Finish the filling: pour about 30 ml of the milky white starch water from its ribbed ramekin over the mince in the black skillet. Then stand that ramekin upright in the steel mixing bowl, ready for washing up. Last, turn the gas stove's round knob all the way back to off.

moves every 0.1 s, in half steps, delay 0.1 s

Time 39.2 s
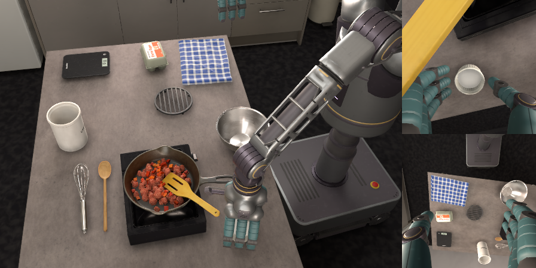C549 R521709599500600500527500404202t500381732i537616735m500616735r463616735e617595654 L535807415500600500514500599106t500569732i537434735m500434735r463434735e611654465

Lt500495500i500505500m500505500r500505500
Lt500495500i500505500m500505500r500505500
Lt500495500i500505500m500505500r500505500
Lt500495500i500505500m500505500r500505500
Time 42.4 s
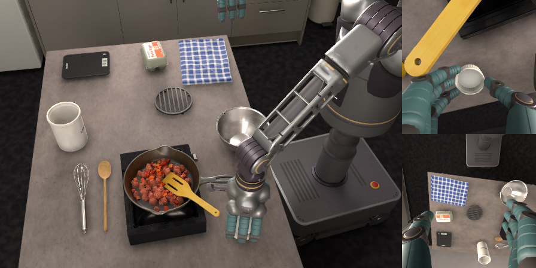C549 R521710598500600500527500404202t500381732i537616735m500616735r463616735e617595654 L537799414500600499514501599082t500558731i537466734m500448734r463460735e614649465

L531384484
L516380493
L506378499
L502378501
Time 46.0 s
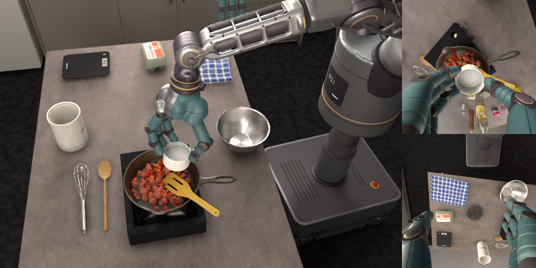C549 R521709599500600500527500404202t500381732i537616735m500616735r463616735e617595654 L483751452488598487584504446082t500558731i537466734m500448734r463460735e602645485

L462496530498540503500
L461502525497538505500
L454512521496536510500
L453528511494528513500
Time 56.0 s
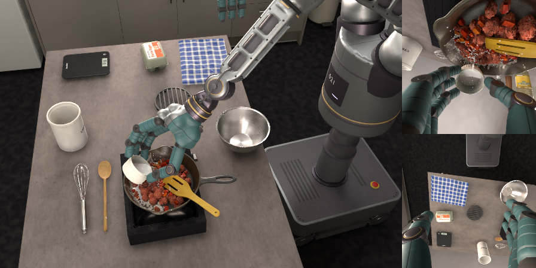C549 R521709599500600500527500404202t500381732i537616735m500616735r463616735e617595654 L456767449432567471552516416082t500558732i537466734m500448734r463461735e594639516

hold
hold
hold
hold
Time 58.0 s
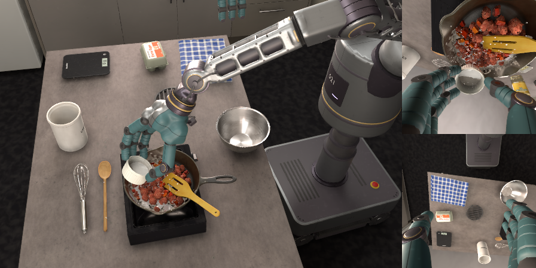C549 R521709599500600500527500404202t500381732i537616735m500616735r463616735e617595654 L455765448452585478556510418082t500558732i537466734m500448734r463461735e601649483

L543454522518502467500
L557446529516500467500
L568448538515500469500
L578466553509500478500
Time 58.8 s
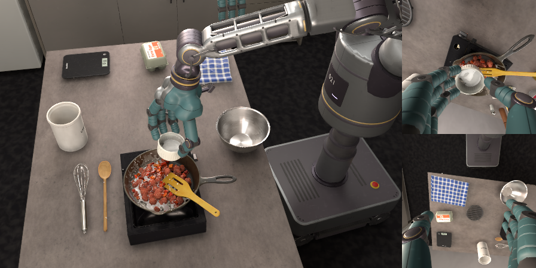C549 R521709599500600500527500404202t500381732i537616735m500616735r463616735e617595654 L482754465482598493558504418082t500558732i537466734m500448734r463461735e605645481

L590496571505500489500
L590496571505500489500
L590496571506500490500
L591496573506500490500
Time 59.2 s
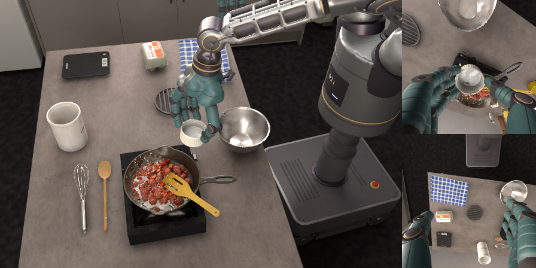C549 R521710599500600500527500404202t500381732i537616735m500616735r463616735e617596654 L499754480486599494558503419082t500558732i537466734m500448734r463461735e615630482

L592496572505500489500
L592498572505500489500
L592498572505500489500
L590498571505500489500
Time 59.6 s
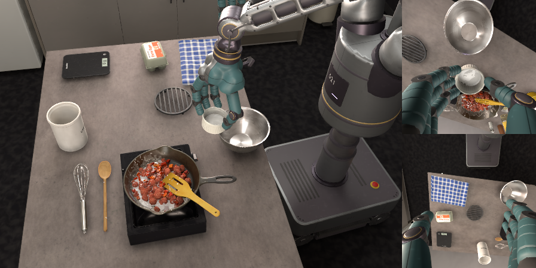C549 R521709599500600500527500404202t500381732i537616735m500616735r463616735e616596654 L517754494491600496558502419082t500558732i537466734m500448734r463461735e625620485

L590496571505500489500
L593498570505500489500
L585510565505500489500
L567542551
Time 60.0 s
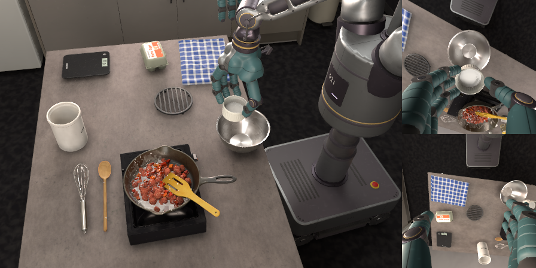C549 R521710599500600500527500404202t500381732i537616735m500616735r463616735e616596654 L533754506495600498558501419082t500558732i537466734m500448734r463461735e633612488

L544574535504498493500
L523598517
L507598504
L503586499
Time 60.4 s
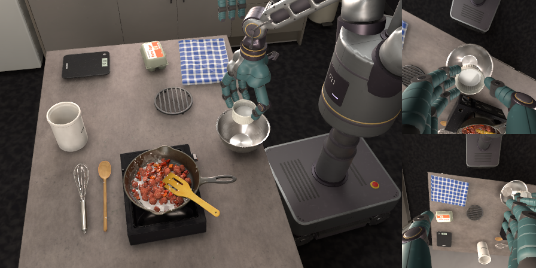C549 R521710599500600500527500404202t500381732i537616735m500616735r463616735e616596654 L542770514499600500559500419082t500558732i537466734m500448734r463461735e630614489

L504568500
L504550500e467532493
L504534500e475526494
L502514501e486516496
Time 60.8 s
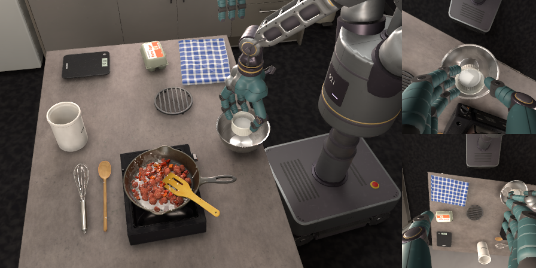C549 R521709599500600500527500404202t500381732i537616735m500616735r463616735e617595654 L543785514500600500559500419082t500558732i537466734m500448734r463461735e621621488

hold
hold
hold
hold
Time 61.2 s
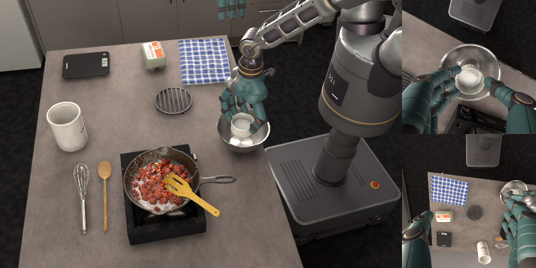C549 R521709599500600500527500404202t500381732i537616735m500616735r463616735e617596654 L542786515499600500559501419082t500558732i537466734m500448734r463461735e620622487

hold
hold
hold
hold
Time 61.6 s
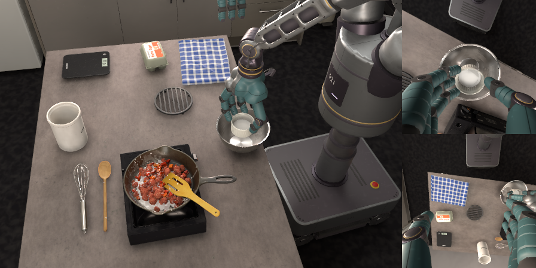C549 R521710599500600500527500404202t500381732i537616735m500616735r463616735e617596654 L542786514499600500559501419082t500558732i537466734m500448734r463461735e620622487

hold
hold
hold
hold
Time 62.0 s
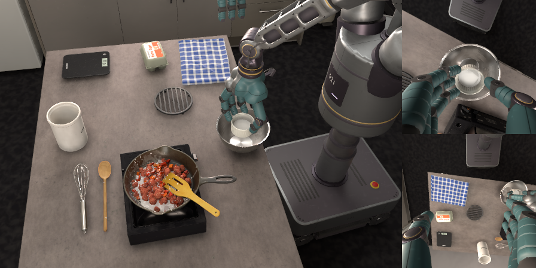C549 R521710599500600500527500404202t500381732i537616735m500616735r463616735e617596654 L542786514499600500559501419082t500558732i537466734m500448734r463461735e620622487

hold
hold
hold
L503514502
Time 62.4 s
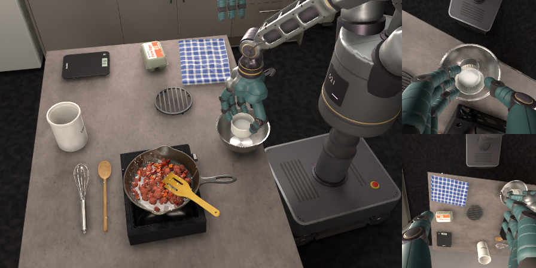C549 R521710599500600500527500404202t500381732i537616735m500616735r463616735e617596654 L542786514499600500559501419082t500558732i537466734m500448734r463461735e620622487

L504532505498500499500
L506550506
L501550506
L504548505
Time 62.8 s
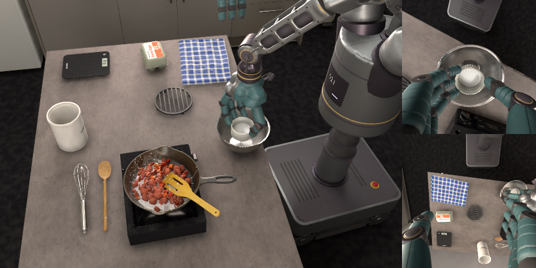C549 R521709599500600500527500404202t500381732i537616735m500616735r463616735e617596654 L543792515500600500559500419082t500558732i537466734m500448734r463461735e616625488

L503538502
L502528501
L503518499
L503508499
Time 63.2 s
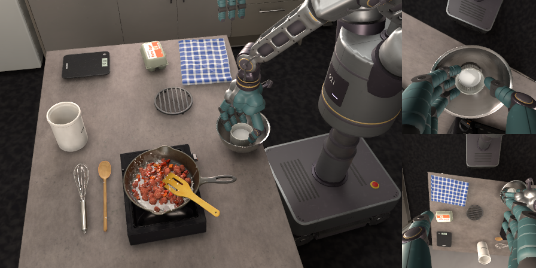C549 R521709599500600500527500404202t500381732i537616735m500616735r463616735e617596654 L543801516500600500559500419082t500558732i537466734m500448734r463461735e611630489

hold
L502494501500500500500
hold
hold
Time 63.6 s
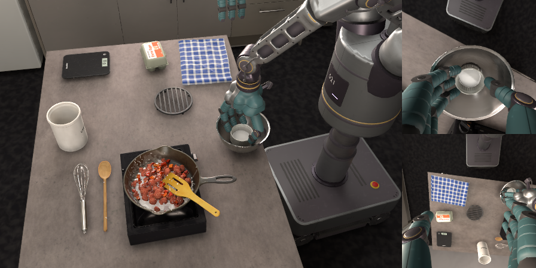C549 R521709599500600500527500404202t500381732i537616735m500616735r463616735e617596654 L543803516500600500559500419082t500558732i537466734m500448734r463461735e610631489

hold
hold
L503496499
L503500499
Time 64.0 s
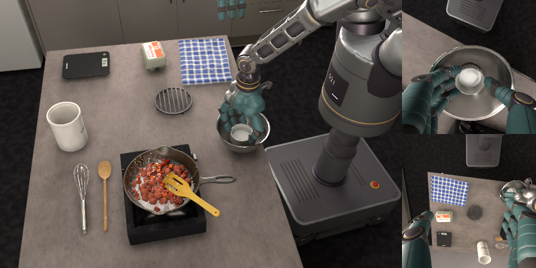C549 R521710599500600500527500404202t500381732i537616735m500616735r463616735e617596654 L543803516500600500559500419082t500558732i537466734m500448734r463461735e610631489

L503506499
L502508501
L502508501
L502508501
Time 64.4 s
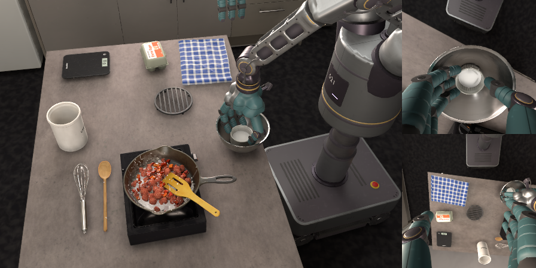C549 R521710599500600500527500404202t500381732i537616735m500616735r463616735e617596654 L543805516500600500559500419082t500558732i537466734m500448734r463461735e609632489

L502508501
L502508501
L503496499
hold
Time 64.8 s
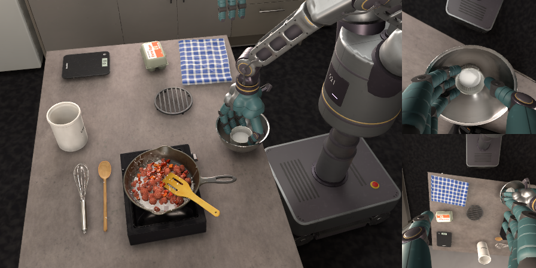C549 R522709599500600500527500404202t500381732i537616735m500616735r463616735e617596654 L543806516500600499559499419082t500558732i537466734m500448734r463461735e608633490

L502496501
hold
hold
hold
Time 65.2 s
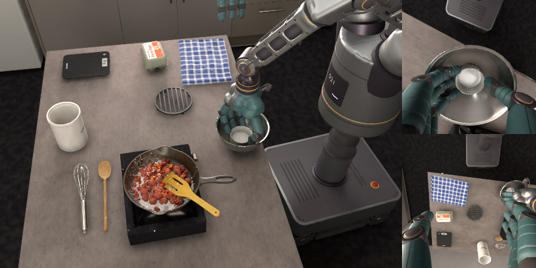C549 R521710599500600500527500404202t500381732i537616735m500616735r463616735e617596654 L543806516500600500559499419082t500558732i537467734m500448734r463461735e608632490

hold
Lt500474495i500511497
L503498499t500478496i500510497m500511498r500513496
Lt500491499i500504499m500505499r500505499
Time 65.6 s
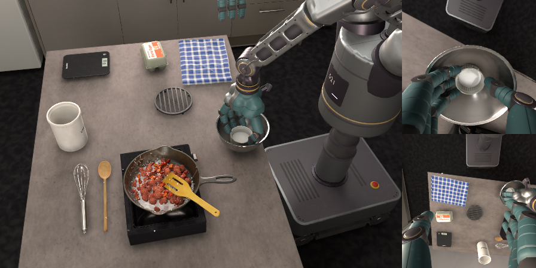C549 R521709599500600500527500404202t500381732i537616735m500616735r463616735e617596654 L543806516500600500559500419082t500558732i537466734m500448734r463461735e608632490

L503498499502500501500t500501500i500499500m500499500r500499500
Lt500501500m500499500r500499500
Lt500502500i500498500m500498500r500498500
hold
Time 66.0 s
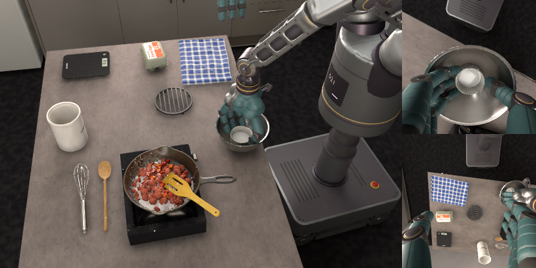C549 R521709599500600500527500404202t500381732i537616735m500616735r463616735e617596654 L543806516500600500559500419085t500560732i537465734m500446734r463459735e609632489

hold
hold
hold
hold
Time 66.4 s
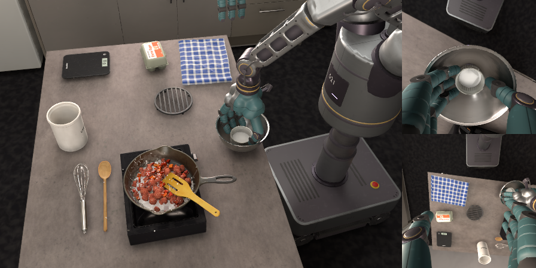C549 R521710599500600500527500404202t500381732i537616735m500616735r463616735e617596654 L543806516500600500559500419087t500561732i537464734m500445734r463458735e609633489

L502484501
L502472501t500503500i500497500m500497500r500497500
L502456501t500504500i500490500r500491500
L503448499t500502500i500485500m500499500r500487500
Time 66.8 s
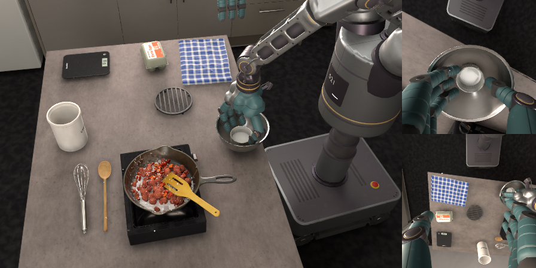C549 R521710599500600500527500404202t500381732i537616735m500616735r463616735e617596654 L543804516500600500559501419088t500562732i537463734m500445734r463457735e610631489

L501426498t500499500i500485500m500501500
L498412499t500497500r500495500
L483404497499500502500t500495500
L466416490497498505500t500495500
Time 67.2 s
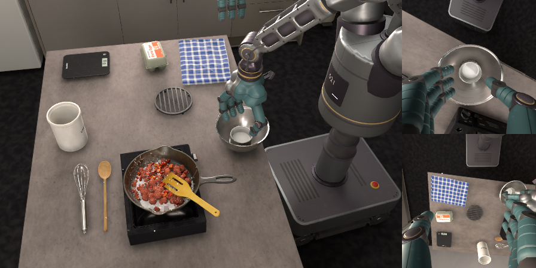C549 R521709599500600500527500404202t500381732i537616735m500616735r463616735e617596654 L542788516499600500559501419090t500562732i537446734m500444734r463445735e617624489

L434446485495498511500i500499500
L408476480492498516500
L394494476491500518500
L392494477492500521500
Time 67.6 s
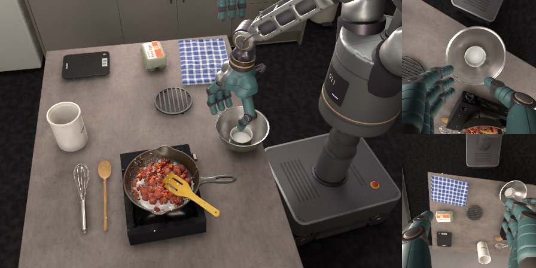C549 R521709599500600500527500404202t500381732i537616735m500616735r463616735e617596654 L528779512490599496559503419086t500559732i537445734m500444734r463445735e620621490

L394492476491498522500
L397492476490498524500
L400492480491500525500
L407498479492500524500
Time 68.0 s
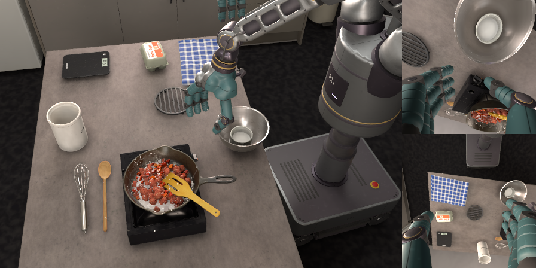C549 R521709599500600500527500404202t500381732i537616735m500616735r463616735e617596654 L506778507478597491559506420086t500558732i537445734m500444734r463445735e612625495

L428516483493500519500
L455538489493500515500
L480548494
L495540497e477524507
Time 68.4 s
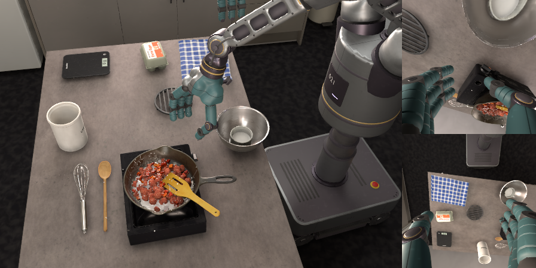C549 R521710599500600500527500404202t500381732i537616735m500616735r463616735e617596654 L492783504469594487559508420086t500558732i537445734m500444734r463445735e606630499

L503522499e486516500
Le493510500
hold
hold
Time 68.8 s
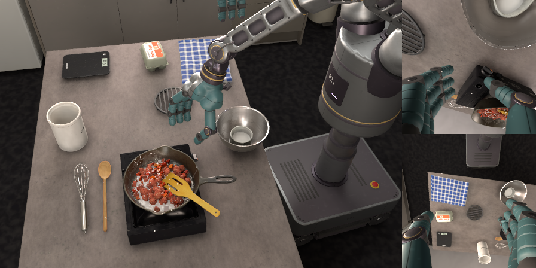C549 R521710599500600500527500404202t500381732i537616735m500616735r463616735e617595654 L492787504468594487559509419086t500558732i537445734m500444734r463445735e603633500

L502496501
hold
hold
hold
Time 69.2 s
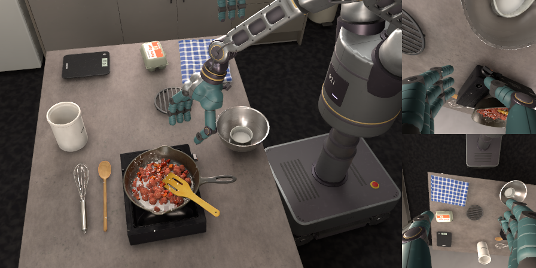C549 R521710599500600500527500404202t500381732i537616735m500616735r463616735e617596654 L492787504467594487559509419086t500558732i537445734m500444734r463445735e603633500

hold
hold
hold
hold
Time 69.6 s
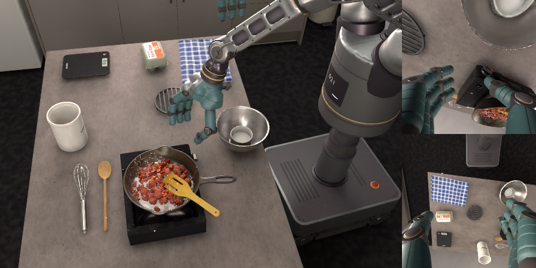C549 R521710599500600500527500404202t500381732i537616735m500616735r463616735e617596654 L492787504467594487559509419086t500558732i537445734m500444734r463445735e603633500

hold
hold
hold
hold
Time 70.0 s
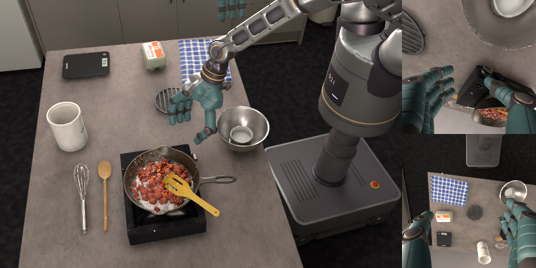C549 R521710599500600500527500404202t500381732i537616735m500616735r463616735e617596654 L492787504467594487559509419086t500558732i537445734m500444734r463445735e603633500

L502520501
L500540504
L500554504
L497548505
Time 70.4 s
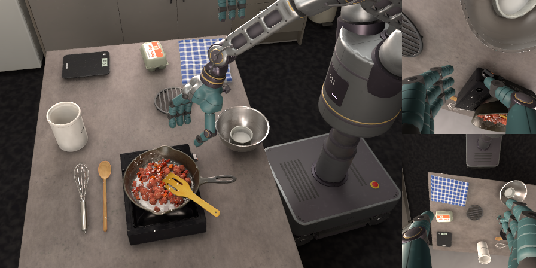C549 R521709599500600500527500404202t500381732i537616735m500616735r463616735e617596654 L491793505468594487559509419086t500558732i537445734m500444734r463445735e601635500

L499536502
L502524504
L503514502
L503514502
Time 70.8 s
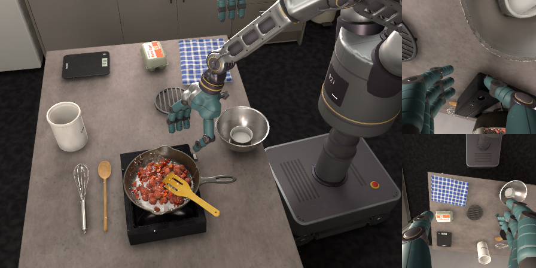C549 R521710599500600500527500404202t500381732i537616735m500616735r463616735e617596654 L491800505468594487559509419086t500558732i537445734m500444734r463445735e597639503

L502514501
L502514501
L502512501
L503512502
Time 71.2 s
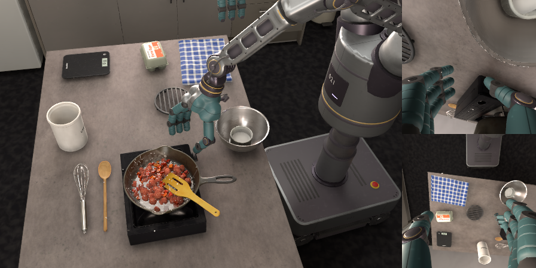C549 R521710599500600500527500404202t500381732i537616735m500616735r463616735e617596654 L491804506468594486559509419085t500558732i537445734m500444734r463445735e596641504

L503518502
L503522502
L502524501
L504522498t500502501
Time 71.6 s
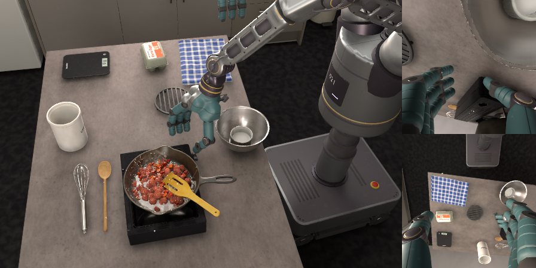C549 R521709599500600500527500404202t500381732i537616735m500616735r463616735e617596654 L490806507468594485559507419082t500555731i537445734m500444734r463445735e594642506

L504512493t500505501
hold
Lt500508501
Lt500509501
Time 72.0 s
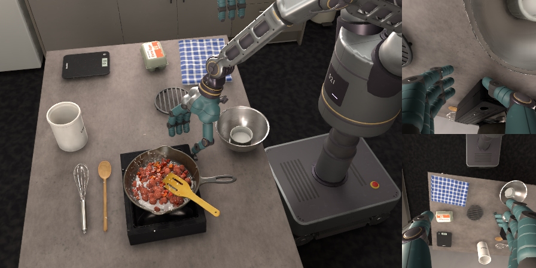C549 R521709599500600500527500404202t500381732i537616735m500616735r463616735e617596654 L490808507468594486559508419080t500553731i537445734m500444734r463445735e593644507

Lt500510501
Lt500511502
Lt500511502
L508498491t500512502
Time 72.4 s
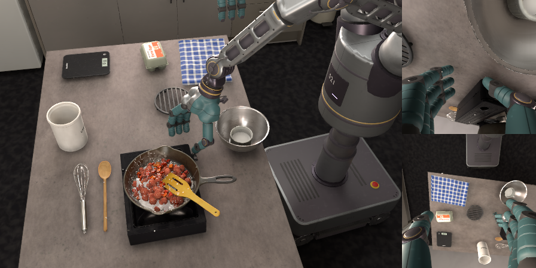C549 R521710599500600500527500404202t500381732i537616735m500616735r463616735e617596654 L490807508467594486558508419081t500554731i537445734m500444734r463445735e593644507

L510480495
L511458493t500512501
L513438487t500511501
L512436477t500504500
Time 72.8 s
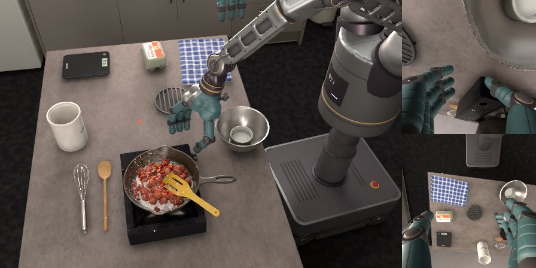C549 R521710599500600500527500404202t500381732i537616735m500616735r463616735e617596654 L491804508467593486558509419088t500561733i537445734m500444734r463445735e595641506

L513452461t500495499
L513474445t500493499
R501498498 L513492437t500494499
L511504441
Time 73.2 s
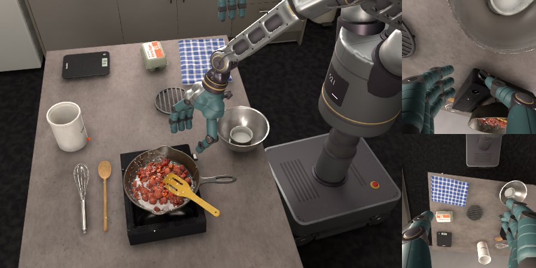C549 R521709599500600500527500404202t500381732i537616735m500616735r463616735e617596654 L493795501467593486558509419089t500562732i537445734m500444734r463445735e601636500

L508520465
R504496500 L504532486
L501534498
L499524502
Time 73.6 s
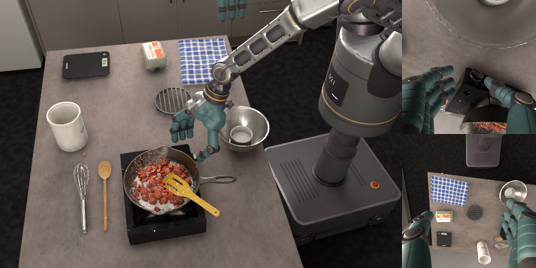C549 R521709599500600500527500404202t500381732i537616735m500616735r463616735e617596654 L494799493468594487558509419086t500559732i537445734m500444734r463445735e601638495

hold
hold
L503494499t500499500
hold
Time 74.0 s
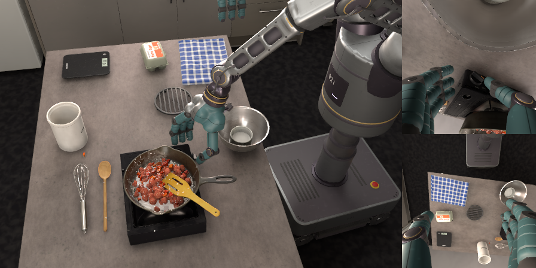C549 R521709599500600500527500404202t500381732i537616735m500616735r463616735e617596654 L494802493467594487559509419086t500559732i537445734m500444734r463445735e600640496

hold
hold
hold
hold
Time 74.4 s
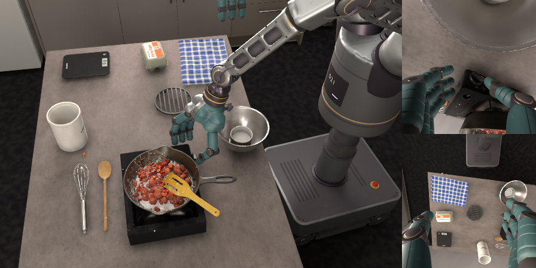C549 R521710599500600500527500404202t500381732i537616735m500616735r463616735e617596654 L494802493467594487558509419086t500559732i537445734m500444734r463445735e600640496

hold
hold
Lt500499500i500501500m500501500r500502500
Lt500495500i500505500m500505500r500505500
